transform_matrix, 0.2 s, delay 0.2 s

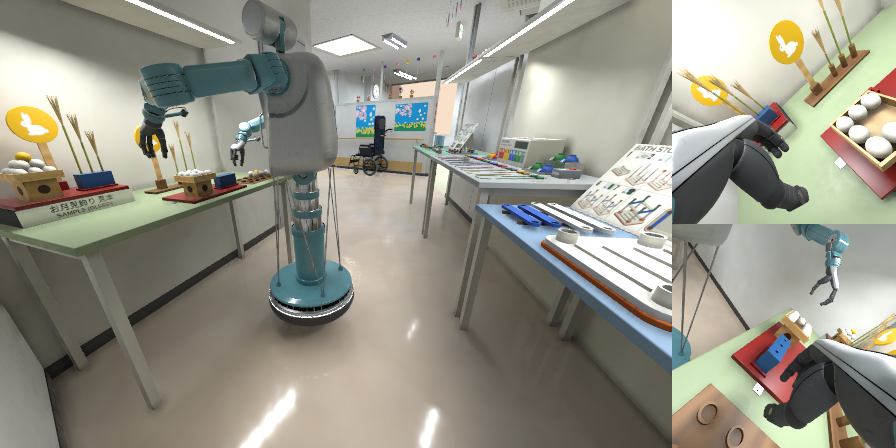R 417 -276 854, 4 12 -99, 29 95 12, 24, tips 14 20 124, 15 74 125, 7 44 74. L 536 187 953, 0 -1 -100, -94 35 0, 56, tips 15 -11 124, 21 -82 125, 4 -82 125. Base. Camera -155 1148 1036, 1 -93 -37, -100 -1 -1
right matrix: -0.956 0.292 0.035 0.417 0.294 0.949 0.117 -0.276 0.001 0.122 -0.993 0.854; gripper: 0.024; thumb: 0.014 0.020 0.124; index: 0.015 0.074 0.125; middle: 0.007 0.044 0.074
left matrix: -0.353 -0.935 -0.003 0.536 -0.935 0.353 -0.010 0.187 0.010 -0.001 -1.000 0.953; gripper: 0.056; thumb: 0.015 -0.011 0.124; index: 0.021 -0.082 0.125; middle: 0.004 -0.082 0.125
base: 0.000 0.000 0.000

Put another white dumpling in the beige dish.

right matrix: -0.963 0.270 0.007 0.391 0.270 0.962 0.035 -0.369 0.003 0.036 -0.999 0.829; thumb: 0.015 0.020 0.124
left matrix: -0.353 -0.936 -0.003 0.535 -0.935 0.353 -0.009 0.187 0.010 0.000 -1.000 0.952; thumb: 0.015 -0.010 0.124; middle: 0.005 -0.082 0.125
